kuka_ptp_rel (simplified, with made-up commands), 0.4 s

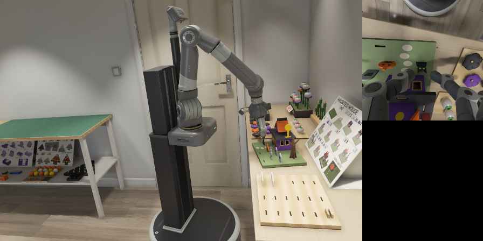R joints 42 5 54 135 -9 42 -113, 436 90 93, 10 10 -99, -39 92 6, 29, tips 0 -27 176, 30 124 157, 0 25 178, -30 121 160. Torso joints 659. Base. Camera 685 -1289 649, -45 84 -31, 89 43 -12

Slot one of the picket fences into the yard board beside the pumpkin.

PTP_REL {A1 5.91, A2 -12.11, A3 -6.35, A4 5.52, A5 14.09, A6 3.40, A7 -10.91}
GRIP(14.2)
SET_thumb({thumb_x 0.0, thumb_y 5.4, thumb_z -0.2})
SET_index({index_x 0.0, index_y 1.1, index_z 0.3})
SET_middle({middle_x 0.0, middle_y -6.1, middle_z -0.4})
SET_ring({ring_x 0.0, ring_y -0.1, ring_z 0.0})
